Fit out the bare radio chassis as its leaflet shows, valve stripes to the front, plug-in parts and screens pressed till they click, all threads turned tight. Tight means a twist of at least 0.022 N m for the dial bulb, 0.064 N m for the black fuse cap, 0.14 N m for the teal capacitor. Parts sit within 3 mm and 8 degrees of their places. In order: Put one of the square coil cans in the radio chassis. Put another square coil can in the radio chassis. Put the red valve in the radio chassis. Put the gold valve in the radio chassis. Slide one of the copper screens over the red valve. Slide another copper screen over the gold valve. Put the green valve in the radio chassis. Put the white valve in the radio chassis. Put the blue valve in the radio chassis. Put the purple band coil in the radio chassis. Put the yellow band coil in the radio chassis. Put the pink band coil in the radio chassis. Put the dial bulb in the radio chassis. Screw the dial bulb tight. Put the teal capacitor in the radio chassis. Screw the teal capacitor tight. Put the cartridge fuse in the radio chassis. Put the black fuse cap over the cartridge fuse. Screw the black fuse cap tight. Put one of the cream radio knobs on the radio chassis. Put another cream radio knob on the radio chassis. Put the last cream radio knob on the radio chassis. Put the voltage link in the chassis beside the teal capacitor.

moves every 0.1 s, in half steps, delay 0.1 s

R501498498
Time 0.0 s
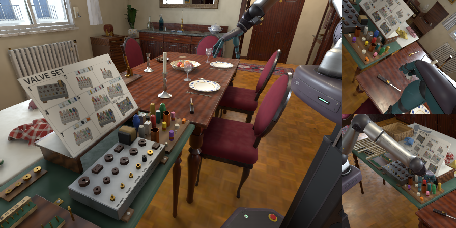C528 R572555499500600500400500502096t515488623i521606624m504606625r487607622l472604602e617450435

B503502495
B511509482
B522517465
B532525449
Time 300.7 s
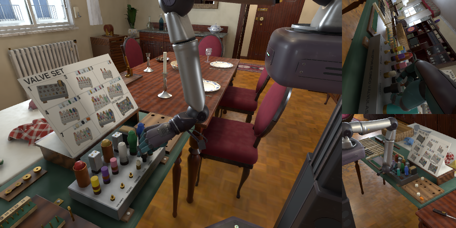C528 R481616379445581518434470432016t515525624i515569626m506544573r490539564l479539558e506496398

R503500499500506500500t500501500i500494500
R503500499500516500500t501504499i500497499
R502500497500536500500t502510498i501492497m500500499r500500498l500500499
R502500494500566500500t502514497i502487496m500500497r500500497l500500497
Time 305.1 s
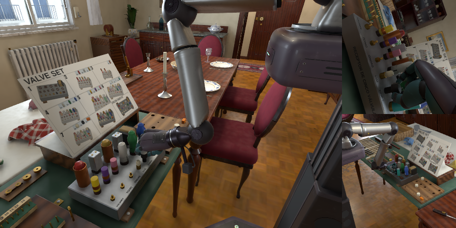C528 R480616378468581549405469490011t513528625i515563625m506544569r490540561l479540555e508503400

R489498498501636498500e520596470
R491498499501618498500m500500497r500501497l500500498
R493498500501594498500
R496498499500558500500t504516496m500500497l500501498
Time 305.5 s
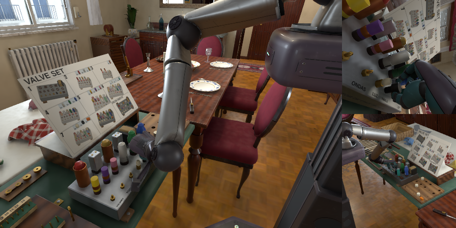C528 R479617378510581557422470556010t514529624i515564625m507544566r490541558l479540553e511518397

Rm500501498r499501499
hold
hold
Rt503514496m500500499r500501499l500501499
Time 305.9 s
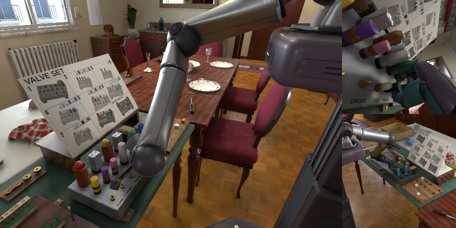C528 R479617378520581554434470569010t514530624i515565625m507545563r490542557l478541551e512522394

R500496500500500500500
hold
hold
hold
R506498499501478503500t502507498i501492498
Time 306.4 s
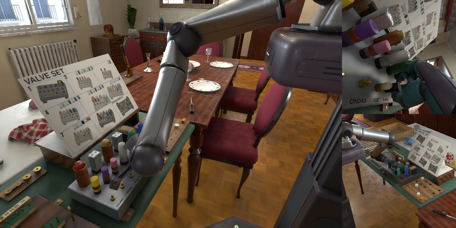C528 R479617378521581554434471569010t514530624i515565625m507545563r490542556l478542551e512522394

R508498498501452503500t499500500i500499500
R514498497501414503500t500498500i500502500e491448530
R517498500501386503500t500496500i500503500e486428532
R521498502500368500500t500496500i500504500e484414530
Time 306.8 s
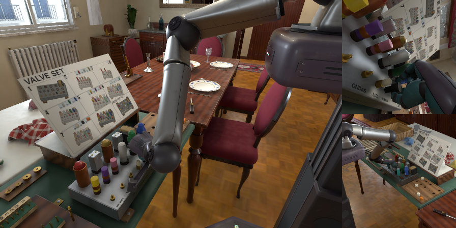C528 R480616378503581558417470547014t514527624i515567626m507545563r490542556l478542551e511518396

R522500507500362500500i500503500e481408521
R519500511501360498500i500501500m500499505r500498503l500499501e481410511
R517500514498362499500t501499500m500499506r500498506l501498505
R514500512499380497500m500500506r500500505l500499504
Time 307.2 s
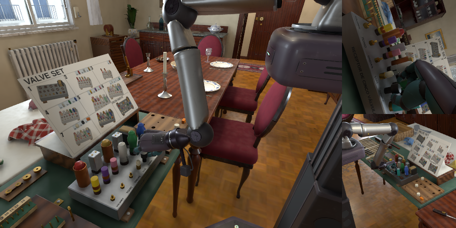C528 R480616378461581544408469475018t514524624i515570626m507544566r490541558l478541551e508505399

R509500511499404497500m500500503r500500503l501499506
R506500506499440497500m500500502r500500502
R502498504m500500502r500500502l501499504
Rm500500502r500500502l500500502
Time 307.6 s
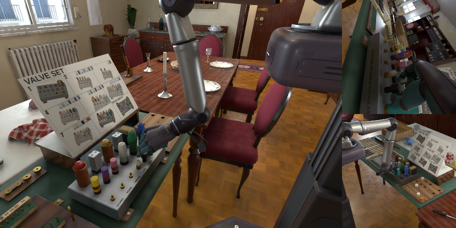C528 R481617379445581520432470433018t515524624i515570626m507543570r490541563l479539558e506497398

Rm500500502r500500502
Rm500500502r500500502
Rm499500502
Rt500505500i500493500m499500502
R503500499500502500500
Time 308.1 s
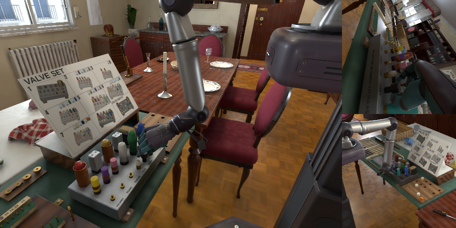C528 R481616379445581518433470432018t515524624i515570626m506543573r490541566l479539560e506496398

R503500499500504500500t500505500i500493500r500499500
R503500499500506500500t500501500
R501498498500516500500t501505499i501492498l500500499
R502500497500536500500t501511497i502487496m500500497r500500497l500500497
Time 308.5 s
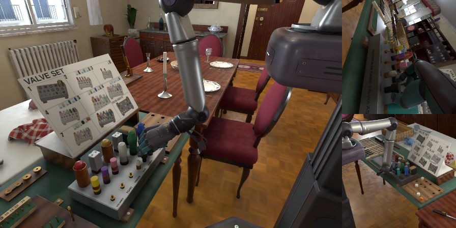C528 R481616379445582519432470433012t515527625i515565626m506543574r490540566l479539560e506496398

R502500494499566502500t502515496i503484495l501500497
R498500492501598503500m500500497r500500497
R497498491502620501500m500500497r500500497l501501498
R494498491501634498500m500500497l501501498e520580499
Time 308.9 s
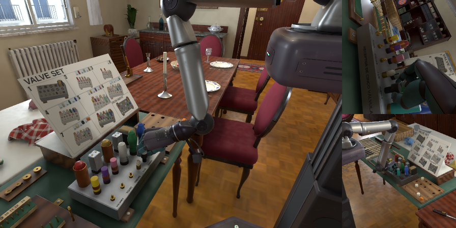C528 R480617378456581538412469464010t514528624i516563626m506543571r490540562l479539556e507500399

R493498493501638498500i501486495m500500497r500500497l500500498e523592491
R491498496501640498500t504514496m500500497r500500497l500500498e523598480
R491498499501628498500e519588469
R491498499501606498500m500500497r500501498l500501498e514572466
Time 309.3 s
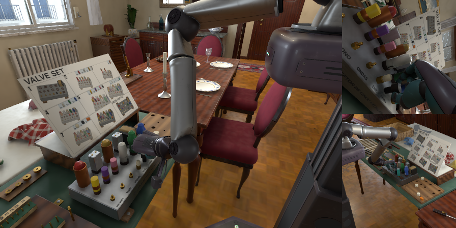C528 R479617378495581558412470536010t514528624i515563626m506544567r490540559l479540554e511513399

R494498501500576500500e507548471
R497498501500542500500
Rm500501498r500501499l500501499
hold
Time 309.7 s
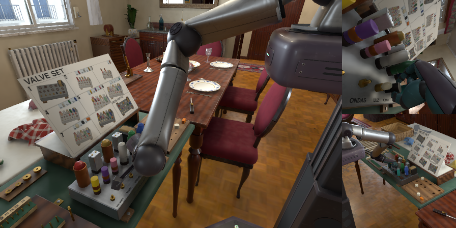C528 R479617378520581555433471568010t515529624i515564626m506544564r490541557l479541552e512522394

hold
R506498499502478501500t502510498i501488497r500501499
R509498497501452503500t501503499i501496499r499500500
R516498498501414503500t500499500i500501500r500499500e491448530
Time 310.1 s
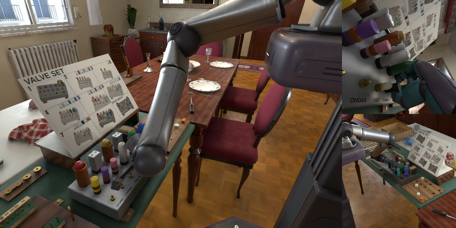C528 R479617378518581556430471565011t515529624i515565626m506545563r490542556l478542551e512522394

R519498501501386503500t500496500i500503500e486426534
R521498502500368500500t500495500i500504500e483412529
R522500507500362500500e481408521
R519500511501360498500t500499500i500503500m500499503r500500502l500499501e482412512
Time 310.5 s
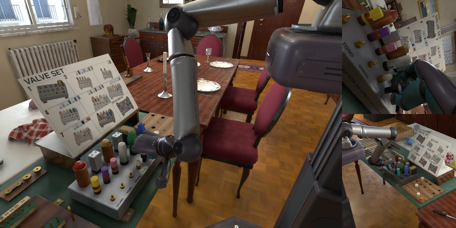C528 R480616378480581556406469512017t515525624i515569626m506545563r491541557l478542551e510512399

R517500511499364497500i500501499m500499507r500499504l501497503
R512498511499382497500m500498507r500500507l500498505
R508498510499406497500m500500503
R504500508498440499500m500500502l500500502
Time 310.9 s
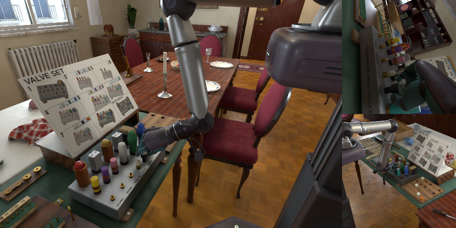C528 R481616378449581529422470445017t515524624i515570625m506543569r491540562l478539555e507499399

Rt500499500m500500502r499500502l501500502
Rm500499503r499500502
R500498500500498500500m500500502r500500502l500500502
Rm500501502l500500502
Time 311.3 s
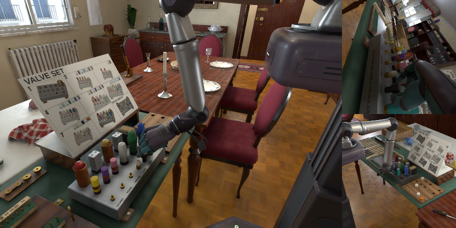C528 R481617379445581518434470432018t515524624i515571625m506542572r490540565l479539558e506496399

hold
Rt500504500i500496500m500501502
R503498499500502500500
R503498499500504500500t500504500i500496500
R503498499500506500500t500504500i500496500
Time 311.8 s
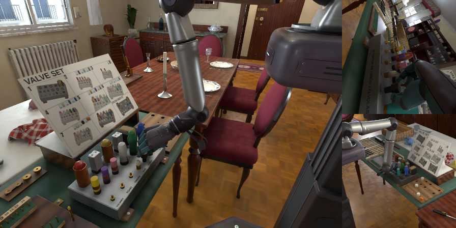C528 R481617379445581518433470432015t515526624i515568625m506543574r490540566l479539560e506496399

R501498498500516500500t500499500i500496500
R502500497500536500500i500496500
R500500493499566502500t501505499i501496499r500500499
R498500492499598502500t501511497i501491497m500500497r500500497l500500498
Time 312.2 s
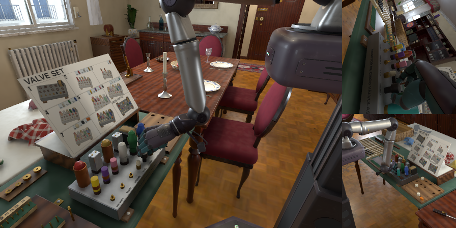C528 R481616379447581523428470437014t514526624i515565626m506543574r490540566l479539560e506497399

R497500491500620500500t502516496i502487496l501500497
R494500491501632498500m500500497r500500497e520580499
R493500493501638498500m500500497r500500497l501501497e521592487
R491498496501640498500m500500497r500500497e523598477
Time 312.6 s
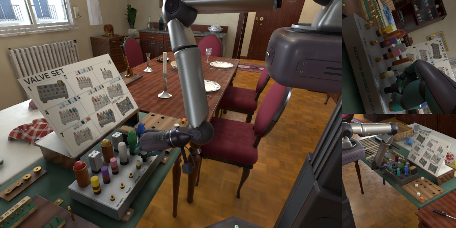C528 R480617378468581549405469490011t514528624i516563625m506543571r490540563l479539557e509505400

R489498498501628498500m500500497r500500497l500500498e518590466
R490498500501606498500m500500497r500500497l500500498
R494498501501576498500
R499498502t503513497m500500497r500501498l500501498
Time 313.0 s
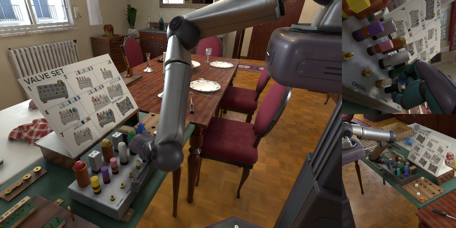C528 R479617378510581557422470556010t514528624i516564625m506544567r490540559l479540554e512520396

R502498501500518500500
hold
Rm500501498r499501499l500501499
hold
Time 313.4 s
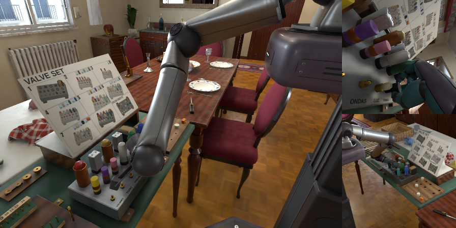C528 R479617378521581554434471569010t514529624i516564625m507544565r491541557l479541552e512523394

R503498499502496501500t502509498i501490497
R506498499502478501500t500503499i500497499m500499501r501500500
R511498498500452500500t500499500i500501500r501499501l500499501
R514498500499416502500t500497500i500503500e491448530
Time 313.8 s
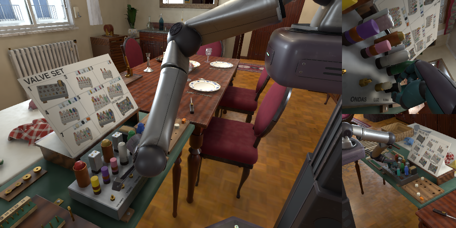C528 R479617378517581556430470565011t514528624i516566625m507544564r490542557l478542551e512522394

R519498501499388502500t500496500i500503500e488428535
R522500503500370500500e484416530
R523500506500362500500m500500503r500500502l500500502e481408521
R520500509500360500500m500500506r499500504e481412511
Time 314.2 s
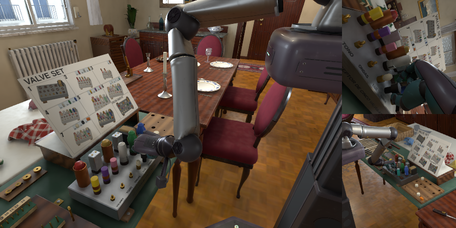C528 R480616378481581556406469512017t514525624i516569626m507543564r491541558l478541552e510512399

R515500513499362497500i500501500m500500506r499499503l501498503e482418502
R512500511499382497500t501499500m500500506l501498503
R508500510499406497500r500500502l501499503
R506500506499442497500r500500502
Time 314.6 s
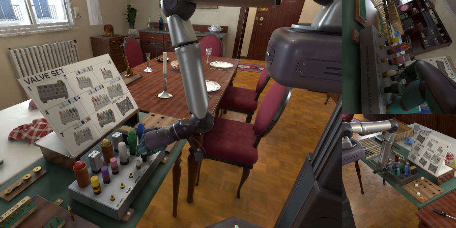C528 R481617378449581529422470445018t515524624i516570626m507543572r490540562l479539556e507499400

R502498504498470499500m500500502r500500502l500500502
Rr500500502l500500502
Rr500500502
Rr500500502
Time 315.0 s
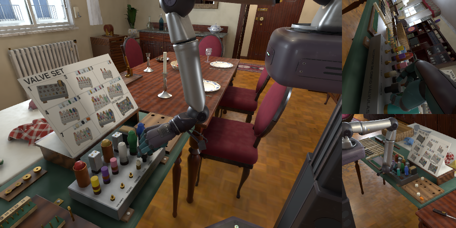C528 R481617379445581518434470432018t515524624i516570626m507543574r490540564l479539559e506496399

hold
Rt500504501i500495500
R500500500500502500500
R500500500500504500500t500504500i500495500
R503500499500506500500t500501500i500494500
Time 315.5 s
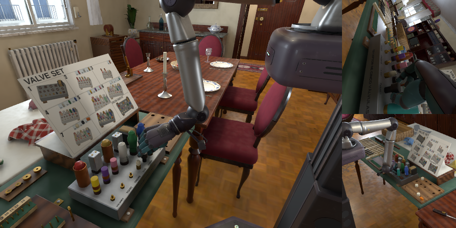C528 R481617379445581518433470432013t515526625i516566626m507543574r490540566l479539559e506496399

R502498497500516500500t500503499i500498499
R502500497500536500500t500508498i500494498m500501499r500500499
R502500494502566501500t501514496i501489496m500500497r500500497l500500498
R498500492502598501500t502516496i502486496l501500497
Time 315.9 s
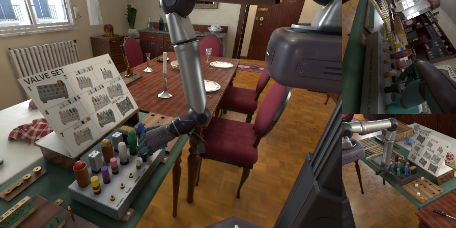C528 R480617379448582525425470441012t514527624i515564625m507544574r490540565l479539559e507497399

R497498491502620501500m500500497r500500497
R494498491500634500500m500500497r500500497l501501497e520580499
R493498493500638500500m500500497r500500497e523592491
R489498495501640498500t503515496m500500497r500500497l500500498e523598480
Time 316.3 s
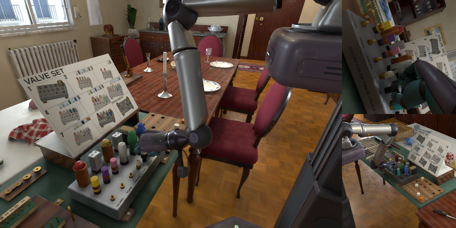C528 R480617378473581552405469499011t514528624i516563625m507544570r490540561l479540555e509506400

R489498498501628498500m500500497r500501497l500500498
R491498499501606498500
R494498501501574498500t504515496m500500497r500501498l500501498e500538464
R497498501500542500500
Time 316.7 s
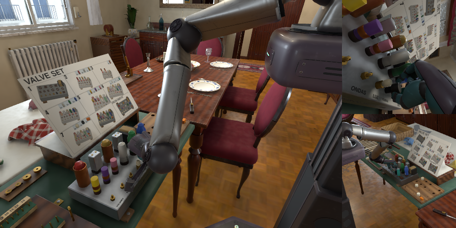C528 R479617378513581557426470560010t514529624i516564625m507544566r490541558l479540553e512520396

hold
Rm500501498r499501499l500501499
hold
hold
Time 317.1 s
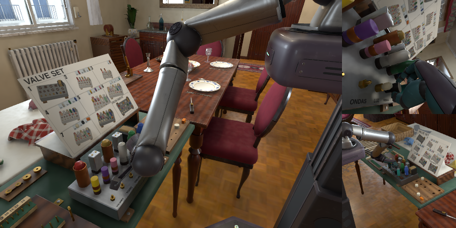C528 R479617378521581554434470569011t514529624i516564625m507544563r490542557l478541551e512522393

R506498499500478500500t502507498i501493498
R509498497502452501500t500499500i500499500m500499501
R514498497501414503500t500498500i500502500r501500500
R517498500501386503500t500496500i500503500
R522498503500368500500t500496500i500503500e482414527
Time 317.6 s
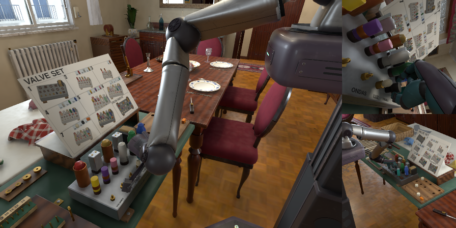C528 R479617378508581558421470553013t514527624i515566626m507544564r490542556l478541551e511518395

R523500508501362498500e482412519
R520500509499360497500m500500504r499500503l500500502e485418514
R517500511498364499500i500501500m500500506r499499504l500499503e483426500
R512500511499382497500m499500506l501498506e486442495
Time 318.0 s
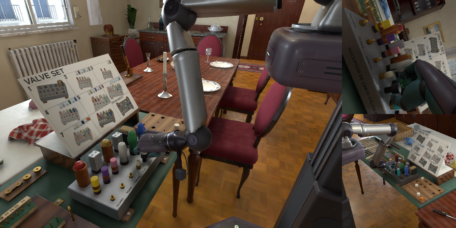C528 R480617378465580548406469483018t514524624i515569626m507543565r490542557l478541552e508504398

R508500510499406497500m499500506r500499505
R504498508499440497500m500499503l500500503
Rt501500500m500500502r500500504l500500502
Rm500501502r500500502l500500502
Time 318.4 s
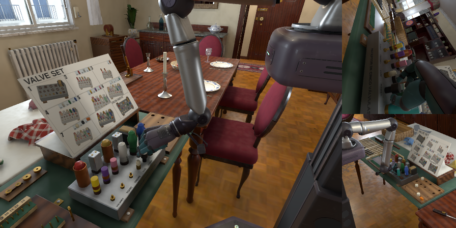C528 R481617379446581521430471434018t514523624i515570626m506543572r490540563l479539557e506497397

Rr500500502
hold
hold
Rt500505500i500494500
R500500500500502500500
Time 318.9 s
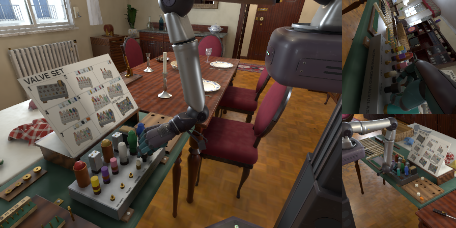C528 R481617379445581518434471431019t515523624i515570626m506544574r490540566l478539559e506496397

R501500498500504500500i500493499
R501500498500510500500t500499500i500493499
R504500498499528502500t500504499m500500499
R503500495499550502500t501511497i501490497m500500497r500500497l501500498
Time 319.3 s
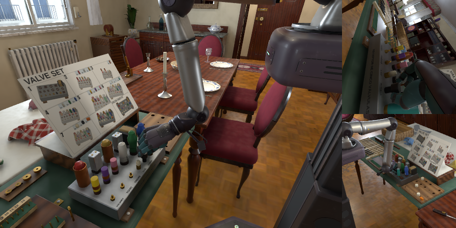C528 R480617379445581519432471433013t515526624i515564626m506544574r490540566l478539559e506496397

R502500494499582502500t501516496i502486495
R498500492500610500500t502514496m500500497r500500497l501500497
R497498491500628500500m500500497r500500497
R494498491501636498500t503513497m500500497l500500498e519582493
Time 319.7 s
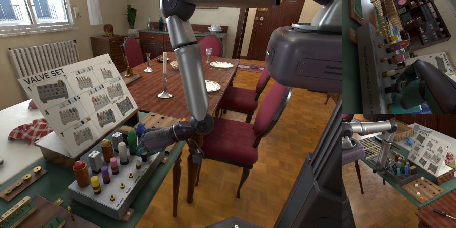C528 R480617378456581538412469464011t514528624i515563625m506544571r490540563l479540557e507501399

R490498493501638498500m500500497r500500497l500500498e520592485
R489498498501636498500e521592476
R491498499501618498500m500500497r500501497l500501498e517582468
R493498500501592498500
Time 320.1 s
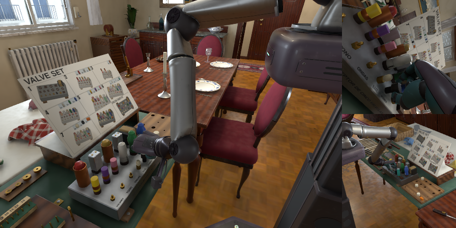C528 R479617378495581558412470535011t514528624i515563625m506544568r490540560l479540554e510514397

R497498501501558498500m500500497r500501498l500501498
hold
Rm500501498r500501498l500501498
hold
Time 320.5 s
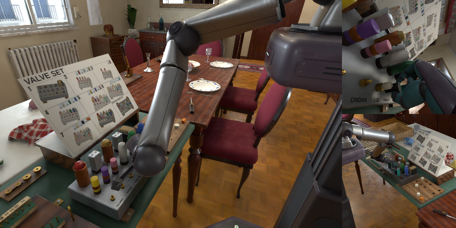C528 R479617378521581555433471569010t515529624i515564625m507544564r490541557l478541552e512522393

hold
R506498499501476503500t501506498i501492498
R509498497501450503500t500499500i500499500r500500501l500500501
R514498497501414503500t500498500i500502500m500499501
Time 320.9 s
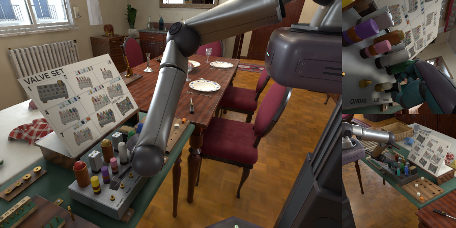C528 R479617378520581555433471568011t515529624i515565626m507545563r490542556l478542551e512522393

R517498500501386503500t500495500i500503499e486428532
R519498503499368502500i500503499e483412529
R522500507500362500500i500502500e483412522
R519500511498360499500m500500504r500499502l501498503e482414509
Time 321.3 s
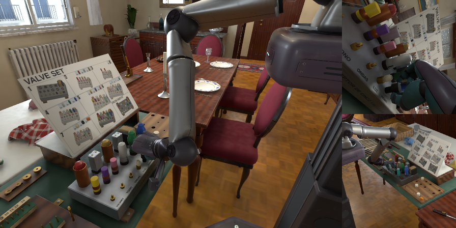C528 R480617378486581557407469521016t515525624i515569625m507544564r490542557l478542552e509512398

R517500511499362497500m500500506r500497503l500499503e483424500
R512498511499380497500m500500506r500499506l501498503
R508498510499404497500m500500502l501498503
R506500506499440497500t500499501m500500502r500500503l501499503
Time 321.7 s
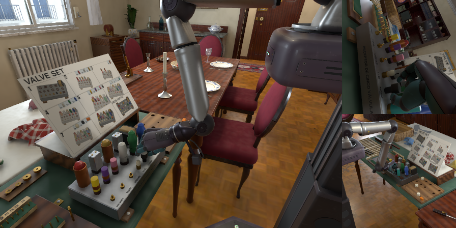C528 R480617378451581532418470451018t515524624i515570625m507544570r490539561l478540555e507499398

R502500504m500500502r500500502
Rr500500502l500500502
Rm499500502
Rm499500502
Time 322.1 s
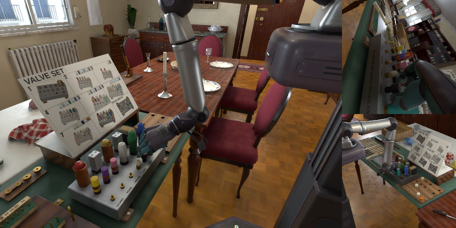C528 R481617379445582518433471432019t515523625i515570625m507544572r490540565l479539558e506496397

Rm500500502r500500501l500500501
Rt500506500i500495500
R503498499499502502500
R503498499499504502500t500506500i500494500
R503498499500506500500t500501500i501494500
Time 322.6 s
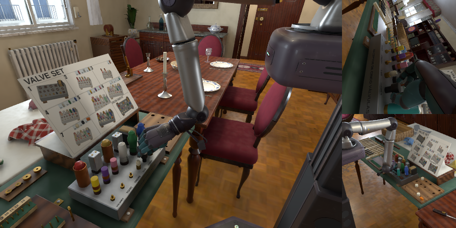C528 R481617379445582518433471432013t515527625i515566626m506544574r490540566l479539560e506496397

R501498498500516500500t500504499i500496499
R502500497500536500500t501510497i501491497m500500498r500501498l500501498
R502500494499566502500t501516495i502487495m500500497r500500497l501500497
R500500490501598503500i502486496m500500497l501501497
